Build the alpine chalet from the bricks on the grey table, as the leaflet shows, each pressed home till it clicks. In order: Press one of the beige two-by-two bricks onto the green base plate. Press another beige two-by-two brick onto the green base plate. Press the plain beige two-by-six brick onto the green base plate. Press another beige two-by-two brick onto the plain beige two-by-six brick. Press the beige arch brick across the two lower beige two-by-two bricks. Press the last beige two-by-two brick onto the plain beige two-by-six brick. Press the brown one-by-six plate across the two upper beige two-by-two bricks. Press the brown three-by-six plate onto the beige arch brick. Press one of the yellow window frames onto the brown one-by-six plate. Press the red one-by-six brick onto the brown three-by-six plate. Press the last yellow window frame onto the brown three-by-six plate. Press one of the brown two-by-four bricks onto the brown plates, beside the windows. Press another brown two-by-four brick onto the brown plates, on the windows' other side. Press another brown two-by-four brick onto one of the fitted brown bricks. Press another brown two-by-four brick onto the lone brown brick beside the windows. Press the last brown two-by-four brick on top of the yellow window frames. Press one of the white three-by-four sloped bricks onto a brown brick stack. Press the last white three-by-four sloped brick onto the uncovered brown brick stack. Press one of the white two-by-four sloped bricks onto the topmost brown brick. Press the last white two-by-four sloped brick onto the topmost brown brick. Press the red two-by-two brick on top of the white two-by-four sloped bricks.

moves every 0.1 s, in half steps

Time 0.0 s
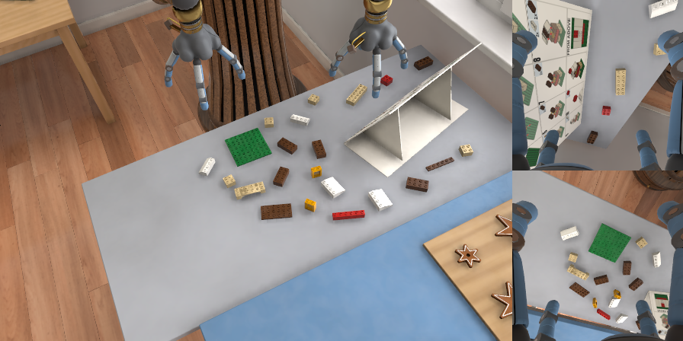C554 R436720500500600500600500505195t500390679i609500679m500609679r391500679e393684589 L559736517500600500400500495195t500610679i610500679m500390679r390500679e523691611

R498498502 L498498502
Li503500499r497500499
Li513500495r487500495
Li523500489r477500489
Li529500483r471500483
Li523500484r477500484
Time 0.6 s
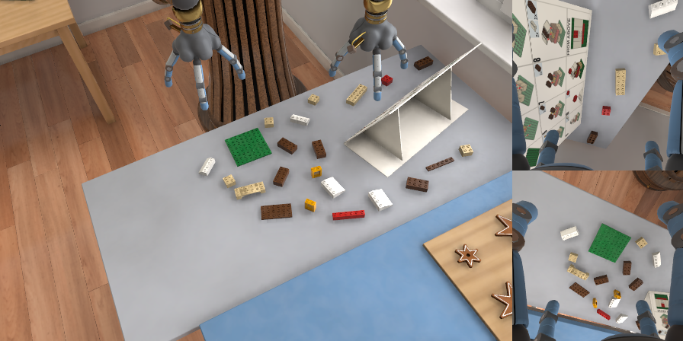C554 R436720500500600500600500505195t500390679i609500679m500609679r391500679e393684589 L559736516500600500400500495195t500610679i637500665m500390679r363500665e523691611

Li513500490
Li505500495r495500495
Li504500496r495500496
hold
Ri503500499r497500499 Li505500496r497500497
Ri513500494r487500494 Lr497500497
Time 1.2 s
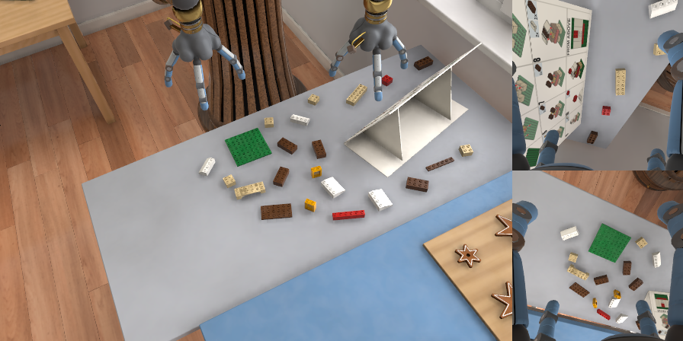C554 R436720500500600500600500505195t500390679i610500679m500609679r390500679e393684589 L559736516500600500400500495195t500610679i643500660m500390679r356500660e523691611

Ri523500489r477500489 Li503500497r497500497
Ri526500486r474500486
Ri521500486r479500486 Lr495500496
Ri514500489r486500489
Ri505500495r495500495 Lr498500498
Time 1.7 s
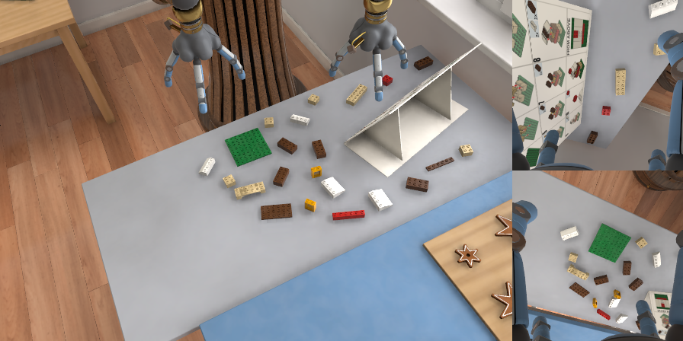C554 R436720500500600500600500505195t500390679i639500663m500609679r361500663e393684589 L559736516500600500400500495195t500610679i646500657m500390679r354500658e523691611

Ri505500496r495500496
Rt500501500i506500495r494500495 Lt500499500m500501500
R490498504t500506500m500494500 L494498502500506500500t500494500m500506500
R478498505t500511500m500489500e484500500 L488496500500514500500t500488500m500512500
R460500507t500511500m500489500e462500499 L476496499500524500500t500489500m500512500
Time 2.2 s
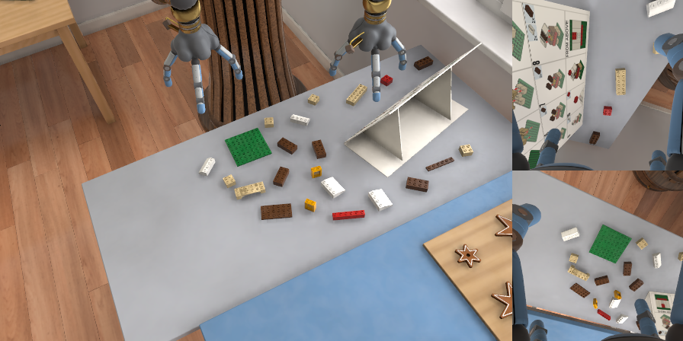C554 R434719500500600500600500505187t500397679i645500658m500603679r355500658e391684589 L558736516500600500400500500186t500603679i646500657m500397679r354500658e523691611

R440500508t500509500m500489500e444498500 L466496497500536500500t500491500m500511500
R428498508t500506500m500489500e436496502 L460496497500544500500t500494500m500511500
R426494510t500505500m500489500e432494502 L456496495500548500500t500495500m500511500
R426494510t500505500m500489500e432492502 L456496495500550500500t500495500m500511500
R428490512t500507500m500489500e432490502 L456496495500550500500t500493500m500511500
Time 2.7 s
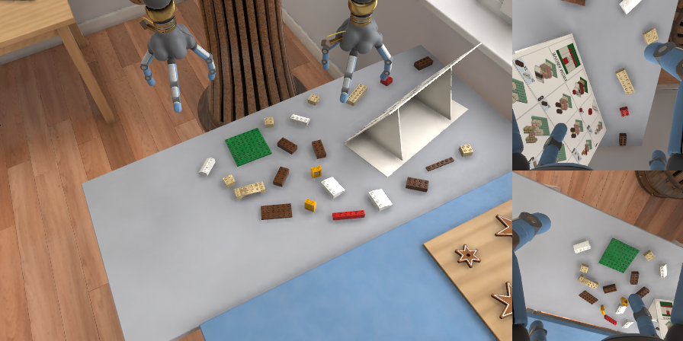C554 R416719502500600499600500505157t500409679i646500658m500586679r354500658e375684592 L548735515500600500408500540156t500591679i646500657m500415679r354500658e521691612

R444478514500498500500t500508500m500489500e422480494 L456496495498550500500t500492500m500511500
R459468521t500508500m500489500e416470488 L456496495498552500500t500492500m500512500
R469464529t500508500m500489500e414464488 L454496495500554500500t500492500m500512500
R483462552t500508500m500489500e410462495 L448496493500560500500t500492500m500512500
R494460576t500508500m500488500e408462503 L440494490500568502500t500492500m500512500
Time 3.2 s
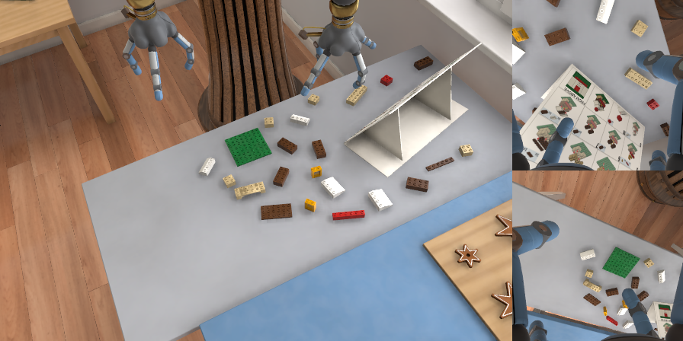C554 R405711509499600498600501506128t500422679i646500658m500569679r354500658e352678592 L535735512501600500441500581126t500578679i646500657m500432679r354500658e520692612

R498468582504500498500t500508500m500488500e424470510 L436494492500574502500t500492500m500512500
R500478574t500508500m500488500e446478510 L434494492500576500500t500492500m500512500
R505486552t500511500m500487500e466484505 L434492490500576500500t500489500m500512500
R505490532t500512500m500487500e482488499 L438488490500576500500t500488500m500513500
R504494514t500512500m500487500e494492494 L450472493500570500500t500488500m500513500
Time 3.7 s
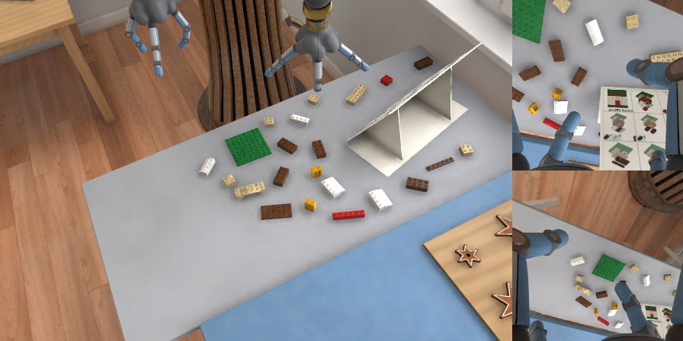C554 R405706525500600499600500506094t500437679i646500658m500550679r354500658e338673597 L517733509501600500510500600093t500563679i646500657m500450679r354500658e518691610

Rt500513500m500487500 L464454493500560502500t500487500m500513500
Rt500513499m500487499 L478452491498540502500t500487500m500513500e525486473
Rt500513499m500493499 L490466494498518502500t500487500m500506500e551484477
Rt500513500m500494500 L502480502500506502500t500487499m500506499e565484482
Rt500512500m500496500 L508490510502504500500t500487499e564484488
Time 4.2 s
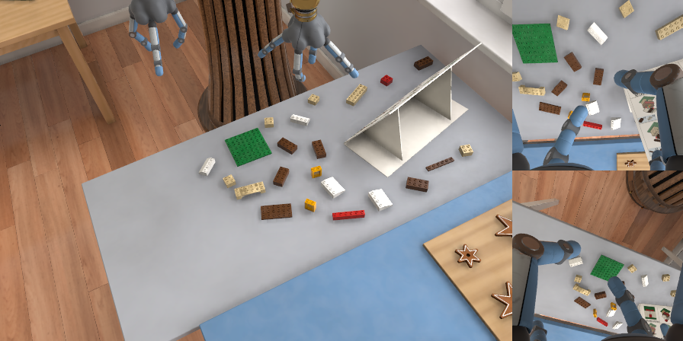C554 R405706526500600500600500506058t500457679i646500658m500535679r354500658e338673597 L511723507500600499542501591057t500542679i646500657m500465679r354500658e527688606

Rm500499500 L506490508502506500500t500497499i499500501m500507498r501500501e552484487
Rt500506498i499500501m500488496r501500501 L502486504502506502500t500491496i495500505m500518492r505500504e540484485
Rt500501500i500500499m500499500r500500499 L500484502502504502500t500497500i500500501m500500501r500500499e536484485
Rt500502499m500497499 L502486504500504502500t500498501i501500499m500495502r499500499e536484485
Rt500510496i498500502m500489494r502500502 L502484502500506502500t500500502e532484485
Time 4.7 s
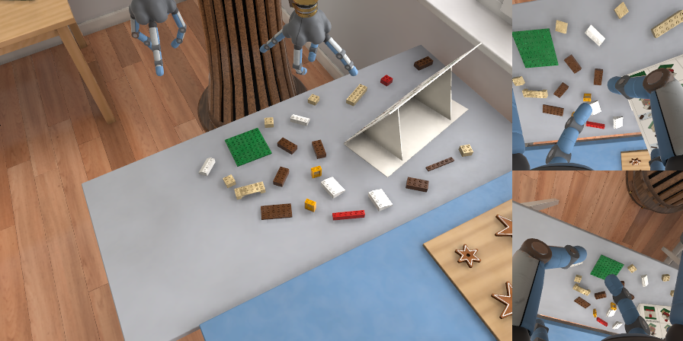C554 R405706526500600500600500506044t500466678i643500661m500529678r357500660e338673597 L512720508501600499547500588041t500533678i645500659m500472678r356500658e538685604

Rt500502501i503500497m500503501r497500497 L500482502500508502500i502500498e528484485
Rt500502500i503500497m500496499r497500497 L500482502500506500500e528482485
Rt500496503i505500496m500509504r495500496 L502484504500506500500e526482485
Ri503500497r497500497 L502484502502506502500e524484485
Ri505500496r495500496 L500484502502506502500e523484483
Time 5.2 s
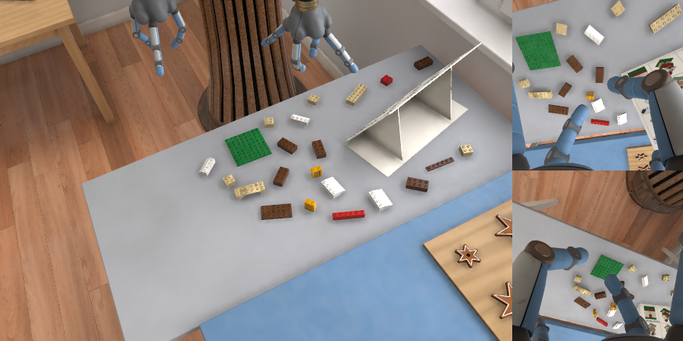C554 R405706526500600500600500506041t500469679i642500661m500530678r358500661e338673597 L512716508500600500552500585044t500532678i644500660m500468679r354500658e545681601

Ri505500496r495500496 L500482502500508500500i503500497e527482483
L504456504500516500500e557460474
Ri502500498r498500498 L506424508500528500500e589432459
L521412521500530500500e603418465
L541420541502524502500e604426489
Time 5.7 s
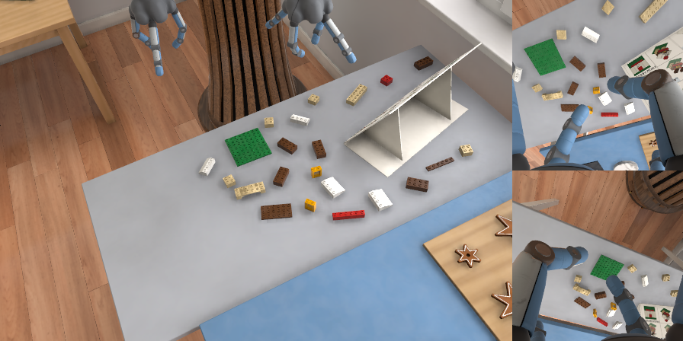C554 R405706526500600500600500506044t500468679i646500658m500532679r354500658e338673597 L513702510501600499567500574044t500532678i643500660m500468679r354500658e563669595

L560430558502514502500e610430515
L572444570502506502500e619424537
L578454578e625410552
L578458580e622396557
L578460576e612386563
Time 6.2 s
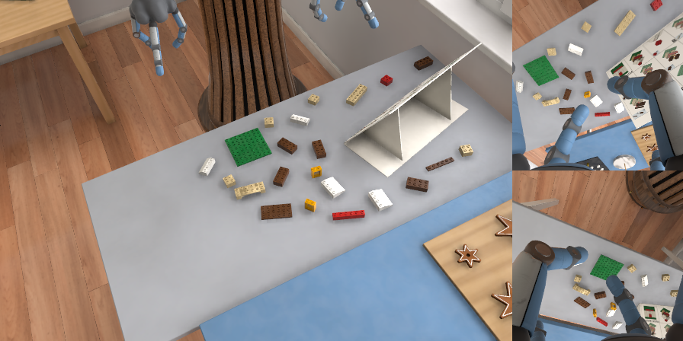C554 R405706526500600500600500506044t500468679i646500658m500532679r354500658e338673597 L532688528501600498572500570044t500532678i643500660m500468679r354500658e595647607

L576460576e584414572
L574460576e562442582
L572460574e562424582
L568462568e564392576
L556468558e552388564
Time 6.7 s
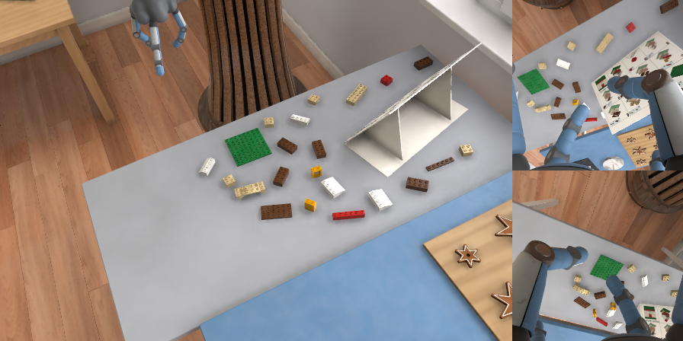C554 R405706526500600500600500506044t500468679i646500658m500532679r354500658e338673597 L552678548501600499572500570044t500532678i643500660m500468679r354500658e615623630

L543474545e533422553
L527482529
L514488516
L504494508
hold
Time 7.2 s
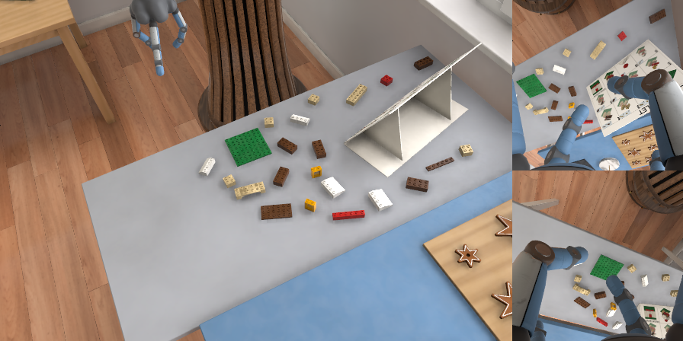C554 R405706526500600500600500506044t500468679i646500658m500532679r354500658e338673596 L559674555500600499572500570044t500532678i643500660m500468679r354500658e620613639

hold
hold
hold
L498496504
R496498504 L496496504
L496496504
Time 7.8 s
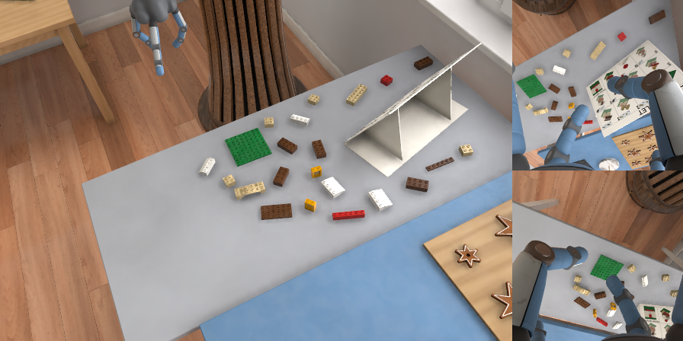C554 R405706526500600500600500506044t500468679i646500658m500532679r354500658e338673596 L559674555500600500572500570044t500532678i643500660m500468679r354500658e620613640

R496498504
hold
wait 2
R498506502e500502494 L498504502e500506494
R498516502e498514496 L498516502e500518494
R498526502e500526496 L498526502e500530494
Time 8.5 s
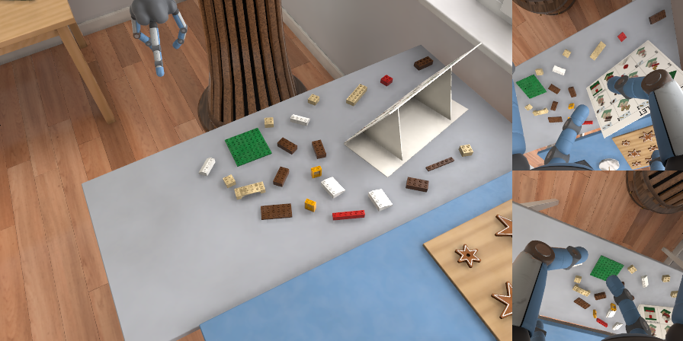C554 R405708526500600500600500506044t500468679i646500658m500532679r354500658e338674597 L559676555500600500572500570044t500532678i643500660m500468679r354500658e620614639

R498536502e502536496 L498536502e498538496
R498546502e502542500 L498544504e498544496
R498552502e502544502 L496550504e498548496
R498546502e500540500 L496544502e498544494
R496538502e500538498 L498538502e498540494
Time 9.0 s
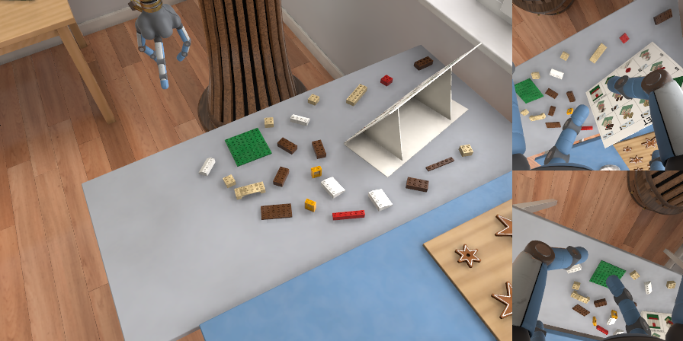C554 R405720526500600500600500506044t500468679i646500658m500532679r354500658e338685597 L559688555500600500572500570044t500532678i643500660m500468679r354500658e620626640

R496534502e500536496 L498534502e500538494
R498538504e500538496 L498536504e500540496
R498540504e500540496 L498540504e500542496
R498542502e502542496 L498542502e500544494
R498542502e502542496 L498540502e498542494
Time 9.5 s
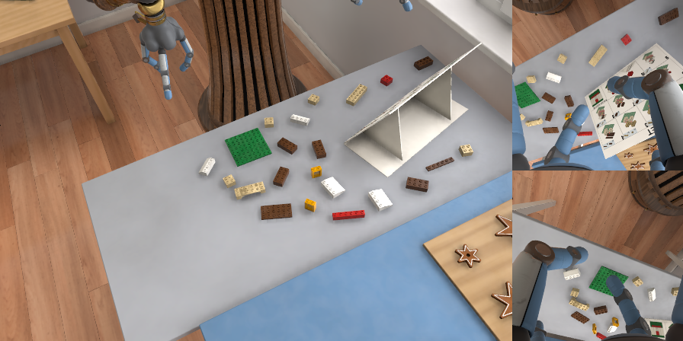C554 R405731526500600500600500506044t500468679i646500658m500532679r354500658e338697597 L559699555500600500572500570044t500532678i643500660m500468679r354500658e620637640

R498542502e502540496 L498540502e498542494
R498538502e500538496 L498536502e500540494
R498536502e500538496 L496536502e500540494
R498540502e502540498 L496540502e498542494
R498540502e502540498 L498538502e500542496
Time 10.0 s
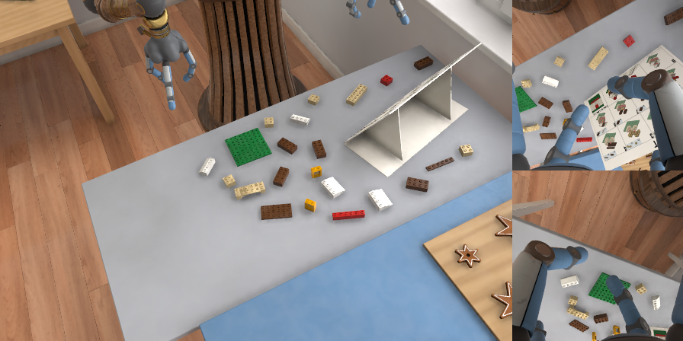C554 R405742526500600500600500506044t500468679i646500658m500532679r354500658e338708597 L559710555500600500572500570044t500532678i643500660m500468679r354500658e620648640

R498538502e500538496 L498536502e500540496
R498536502e500538496 L498536504e500540496
R498538502e500538496 L498538504e500540494
R498534502e500538494 L498534502e500538494
R498528502e500536492 L498526502e500534492
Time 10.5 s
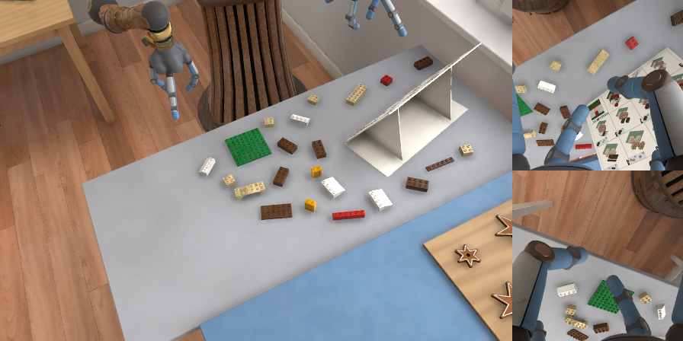C554 R405753526500600500600500506044t500468679i646500658m500532679r354500658e338719597 L559721555500600500572500570044t500532678i643500660m500468679r354500658e620659640

R498518502e500524494 L498516502e500522494
hold
hold
hold
hold
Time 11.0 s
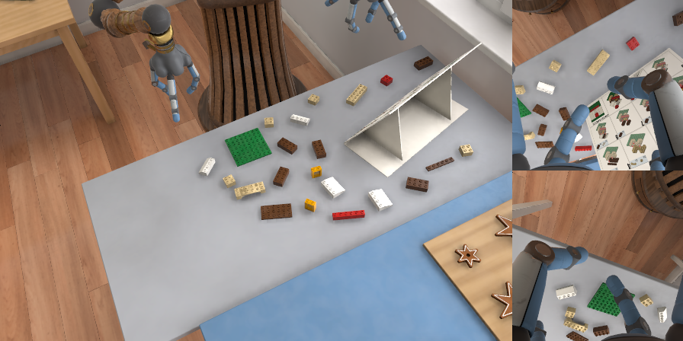C554 R405755526500600500600500506044t500468679i646500658m500532679r354500658e338722596 L559723555500600500572500570044t500532678i643500660m500468679r354500658e620662640

hold
B502499502
B508496506
B516492512
B524489518
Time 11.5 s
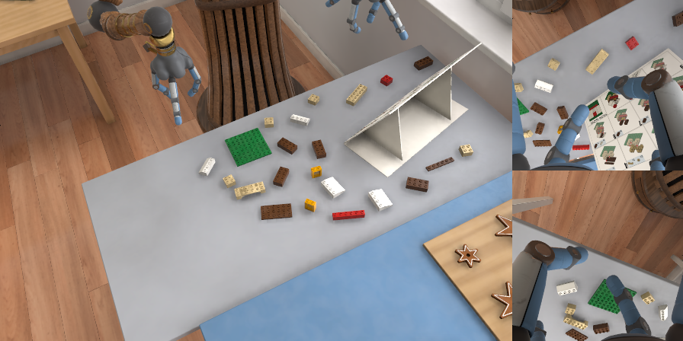C554 R407755521500600500600500509044t500468679i646500658m500532679r354500658e337722591 L560723554500600499570500572044t500532678i643500660m500468679r354500658e619662639

B531486524
B537483528
B542481532
B547479536
B550478539
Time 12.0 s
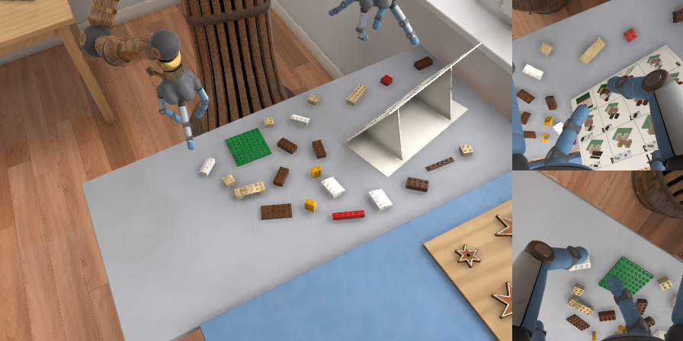C554 R417755493500600500598500521044t500468679i646500658m500532679r354500658e339722557 L565723544500600500561500579044t500532678i643500660m500468679r354500658e614662636

B551477540
B552477540
B551477539
B549478538
B546479535
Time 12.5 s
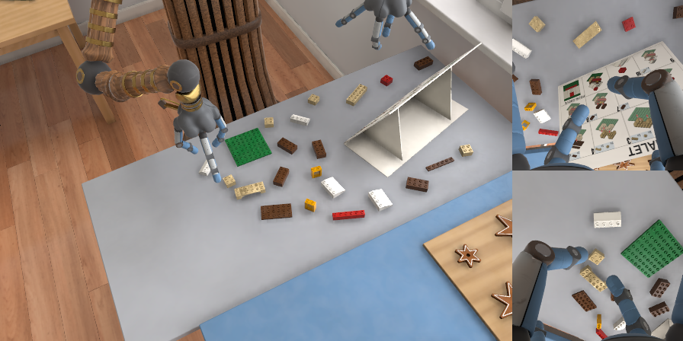C554 R433755461500600500594500535044t500468679i646500658m500532679r354500658e347722513 L572723534500600500548500587044t500532678i643500660m500468679r354500658e607662633

B541481532
B535484528
B529487523
B523489517
B515493511
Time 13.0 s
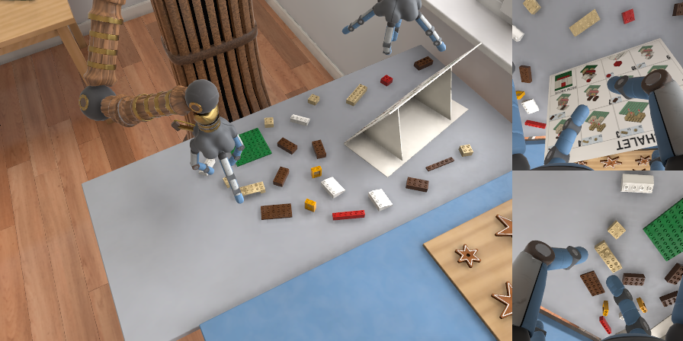C554 R445755443500600500590500543044t500468679i646500658m500532679r354500658e356722485 L577723528500600500541500591044t500532678i643500660m500468679r354500658e602662630

B506497505
hold
hold
hold
hold
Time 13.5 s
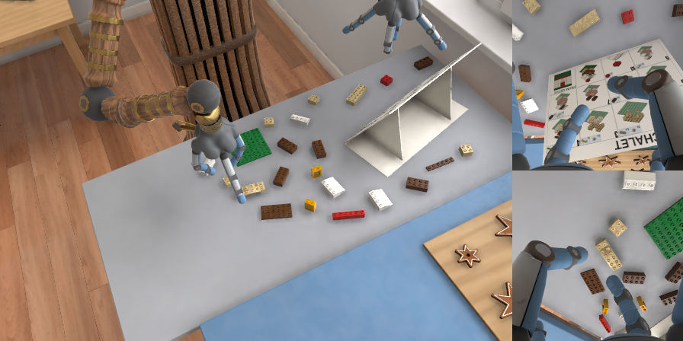C554 R446755443500600500590500543044t500468679i646500658m500532679r354500658e357722483 L577723529500600500540500592044t500532678i643500660m500468679r354500658e602662629

hold
hold
hold
hold
R498508506e494496498
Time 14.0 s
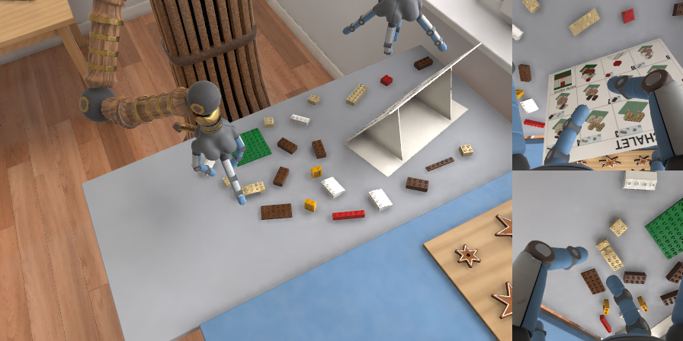C554 R446755443500600500590500543044t500468679i646500658m500532679r354500658e357722483 L577723528500600500540500592044t500532678i643500660m500468679r354500658e602662629

R498522512e486494498
R495544522500498500500e472488499
R495562534e460478495
R495574540e452466487
R493580544500498498500e457462479
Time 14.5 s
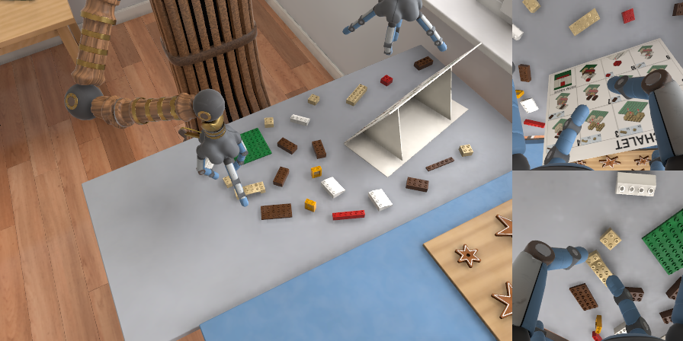C554 R445771451500600500590501544044t500468679i646500658m500532679r354500658e348717481 L577723528500600500540500592044t500532678i643500660m500468679r354500658e602662629

R493572538e472480491
R495556530
R497536520
R498522512500498500500
hold
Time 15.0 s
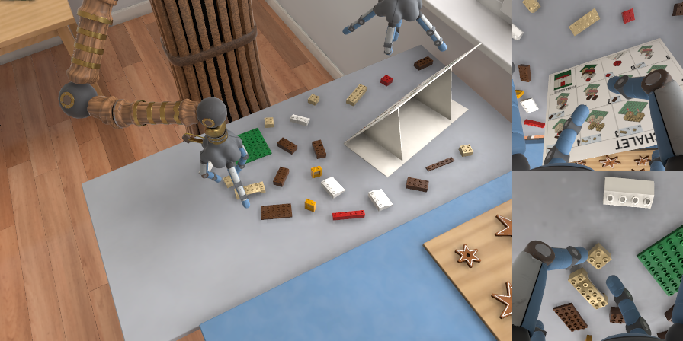C554 R445783457500600500589500546044t500468679i646500658m500532679r354500658e344716482 L577723528500600500540500592044t500532678i643500660m500468679r354500658e602662629

R498502502
hold
hold
R498506502
R498516502
R498526502
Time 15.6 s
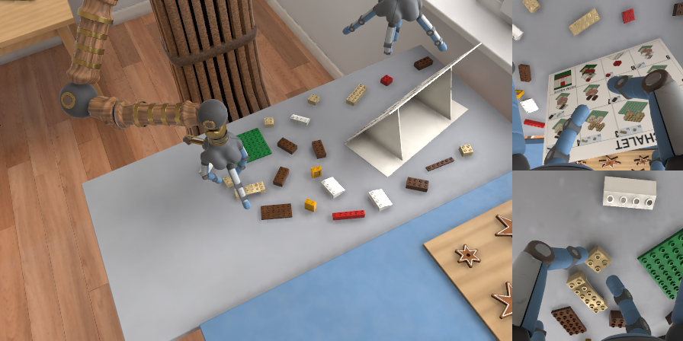C554 R445785457500600500589500546044t500468679i646500658m500532679r354500658e344716483 L577723528500600500540500592044t500532678i643500660m500468679r354500658e602662629

R500530500
R498526500
R498516502
R498506502
hold
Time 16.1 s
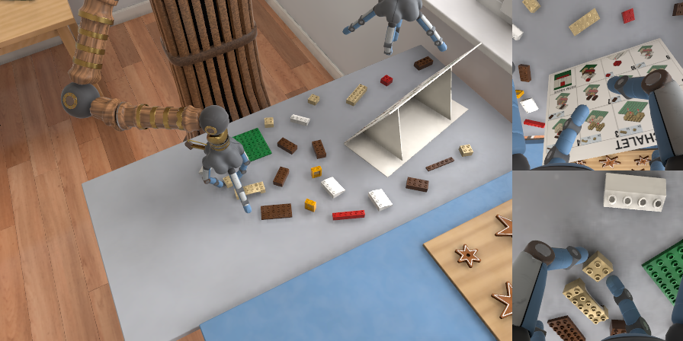C554 R445790457500600500589500546044t500468679i646500658m500532679r354500658e344717484 L577723528500600500540500592044t500532678i643500660m500468679r354500658e602662629

hold
Rt500503500m500498500
Rt500506500m500495500
hold
Rt500506500m500495500
Rt500506500m500495500
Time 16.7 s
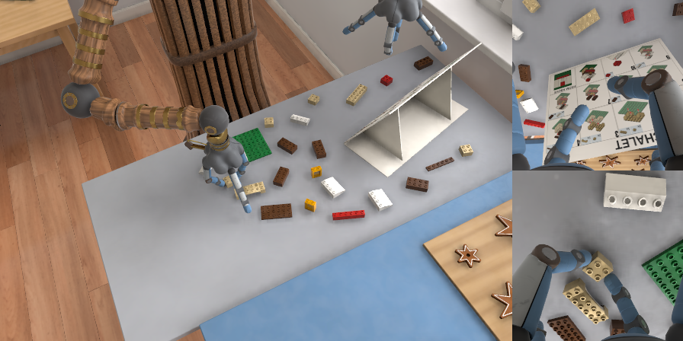C554 R445790457500600500589500546032t500475679i646500658m500527679r354500658e344717484 L577723528500600500540500592044t500532678i643500660m500468679r354500658e602662629

Rt500506500m500495500
Rt500501500m500498500
Rt500505497i498500501m500492496r502500501
Rt500511493i493500506m500484491r507500506
Rt500515491i492500506m500479488r508500506
Rt500514492i492500506m500480489r508500506
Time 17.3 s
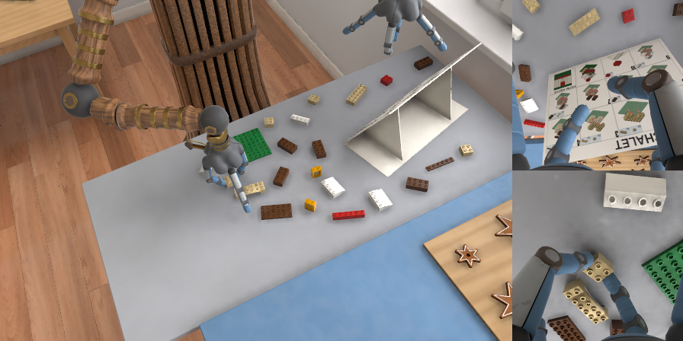C554 R445790457500600500589500546026t500479678i640500662m500524678r360500662e344717484 L577723528500600500540500592044t500532678i643500660m500468679r354500658e602662629

R498490502i492500506r508500506
R500478508500502500500t500513493i492500505r508500505
R503468524i492500505r508500505
R507466544500502498500i492500505r508500505
R512472570500506500500i492500505r508500505
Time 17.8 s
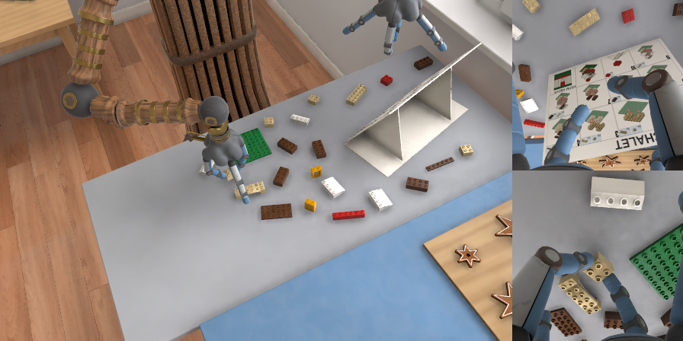C554 R446785462500600500590500544026t500479678i628500670m500524678r372500670e344718485 L577723528500600500540500592044t500532678i643500660m500468679r354500658e602662629

R517480591502506500500i491500505r509500505
R519492597502506500500i491500504r509500504
R517504591500506500500i493500504r507500504
R516512574500506500500
R510514556
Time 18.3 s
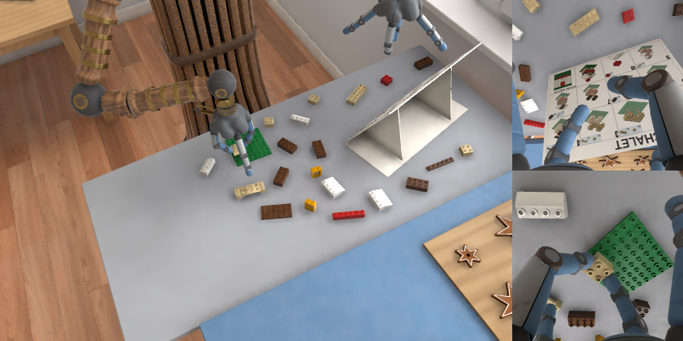C554 R451783485501600499592500539026t500479678i617500677m500524678r383500677e347724491 L577723528500600500540500592044t500532678i643500660m500468679r354500658e602662629

R505514536502502500500
R501512520e506510512
hold
R498502504
hold
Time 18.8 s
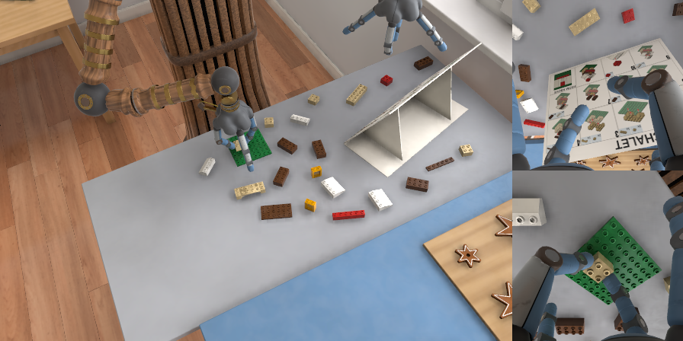C554 R452786491500600500593500538026t500479678i616500677m500524678r384500677e348726493 L577723528500600500540500592044t500532678i643500660m500468679r354500658e602662629

hold
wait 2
R496506500
R494514498
R496514498
R498508500
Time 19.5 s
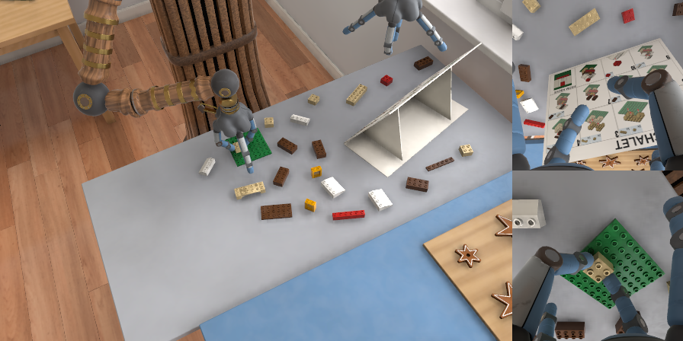C554 R452788490500600500593500538026t500479678i616500677m500524678r384500677e348726493 L577723528500600500540500592044t500532678i643500660m500468679r354500658e602662629

R498508502
R498514502
R498518502
R498516502
R498516502
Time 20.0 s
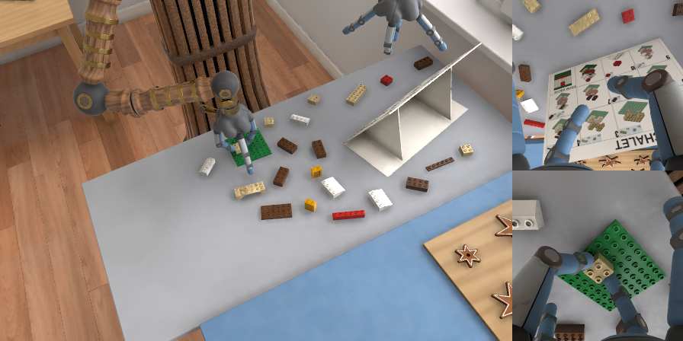C554 R452790490500600500593500538025t500479678i616500677m500524678r384500677e348725493 L577723528500600500540500592044t500532678i643500660m500468679r354500658e602662629

hold
R498510502
R498506502
R498502502
R498498502
hold
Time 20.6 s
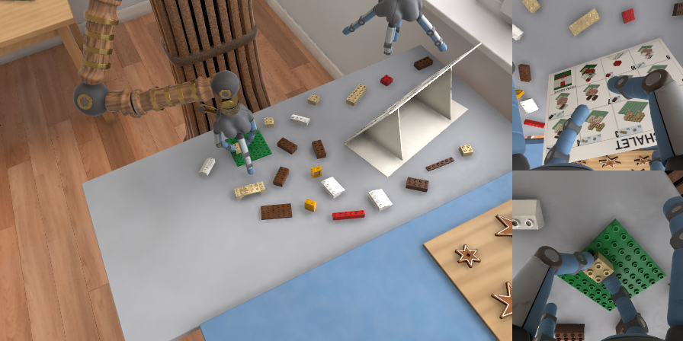C554 R452789490500600500593500538026t500479678i616500677m500524678r384500677e348725493 L577723528500600500540500592044t500532678i643500660m500468679r354500658e602662629

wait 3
Rt500507497m500490496
Rt500499500m500499500
Rm500501500
Rt500499500m500501500
Rt500498499m500502499
Rt500497499m500503499
Rt500492500i512500493m500507500r488500493
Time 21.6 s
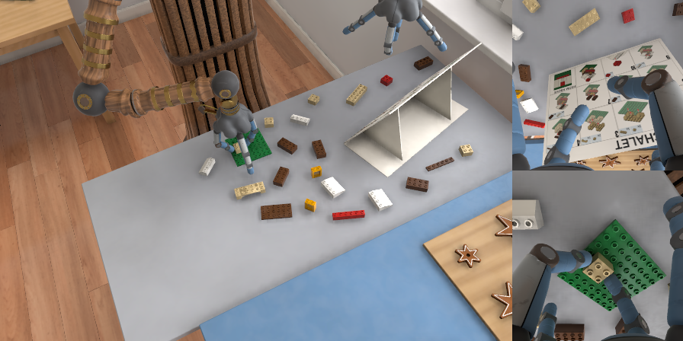C554 R452789490500600500593500538034t500474678i616500677m500528678r384500677e347725493 L577723528500600500540500592044t500532678i643500660m500468679r354500658e602662629

Ri520500488m500506501r480500488
Ri521500487m500503501r478500486
Ri516500489r482500488
R498498500i511500491r489500491
Ri508500494r494500495
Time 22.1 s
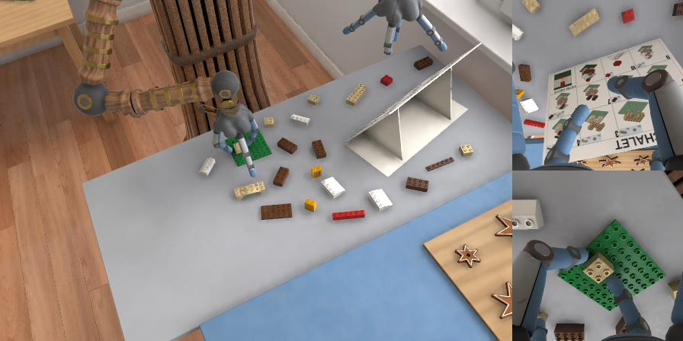C554 R452789490500600500593500538044t500468678i642500661m500532679r357500660e347725493 L577723528500600500540500592044t500532678i643500660m500468679r354500658e602662629

Rr497500497
R498498502r498500498
hold
R498496500r499500499
R498492500
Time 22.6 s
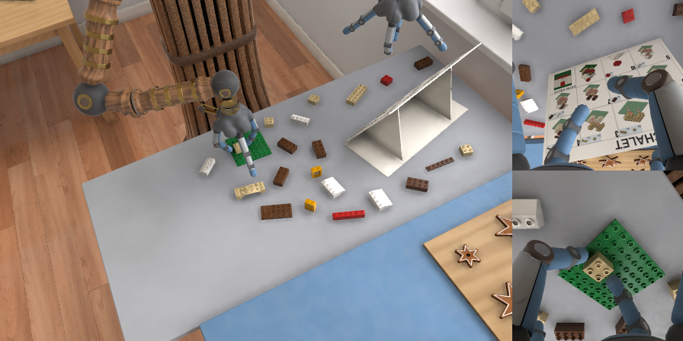C554 R452789490500600500593500538044t500468678i646500658m500532679r355500658e348725493 L577723528500600500540500592044t500532678i643500660m500468679r354500658e602662629

R498484502
R506474510500502500500
R519466525500508500500e530518513
R539470545500516500500e550522505
R558484566500524500500e571514480
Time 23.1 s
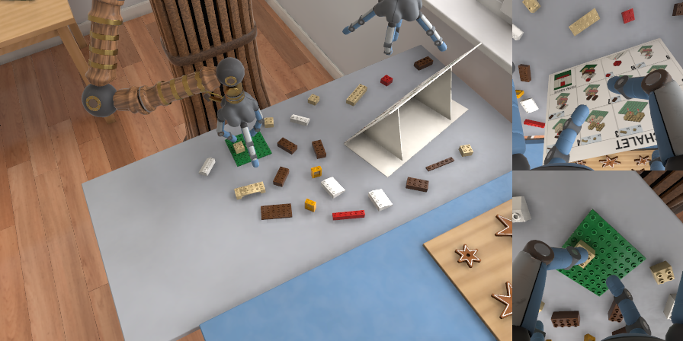C554 R458782497501600500596499530044t500468678i646500658m500532679r355500658e353728494 L577723528500600500540500592044t500532678i643500660m500468679r354500658e602662629

R570496576500528500500e584518484
R572502578500528500500
R566502574500526500500e581536534
R552502564500520500500e568516508
R535504543500514498500e548498485
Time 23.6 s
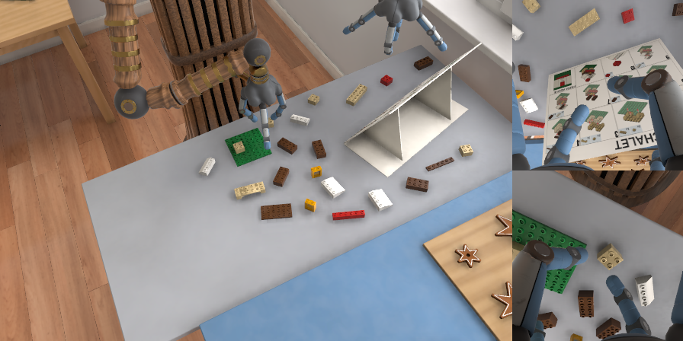C554 R476782516499600500600501507044t500468678i646500658m500532679r355500658e375734496 L578723528500600500540500592044t500532678i643500660m500468679r354500658e602662629

R521504527500510498500e530494483
R512504514e516496490
hold
R498498500500500498500
hold
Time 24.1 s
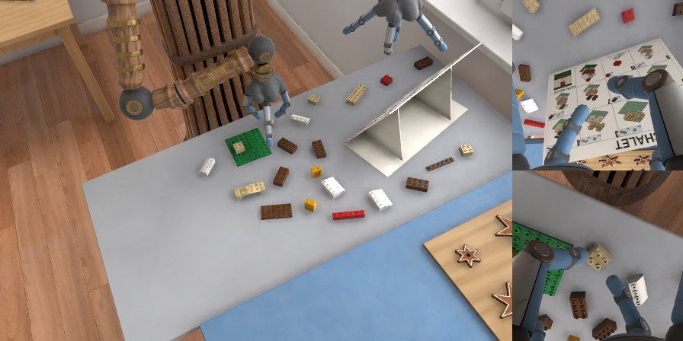C554 R478783519500600500600500503044t500468678i646500658m500532679r355500658e379734494 L577723528500600500540500592044t500532678i643500660m500468679r354500658e602662629

hold
hold
hold
R500500500
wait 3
R498506500
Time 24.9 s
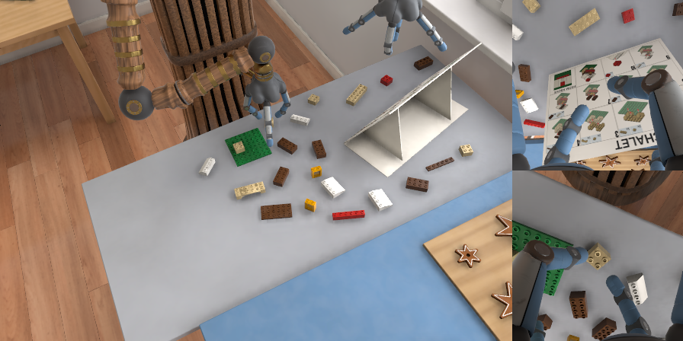C554 R479783519500600500600500503044t500468678i646500658m500532679r355500658e380734494 L577723528500600500540500592044t500532678i643500660m500468679r354500658e602662629

R498516500
R498526502
R496530502
R496526500
R498516500
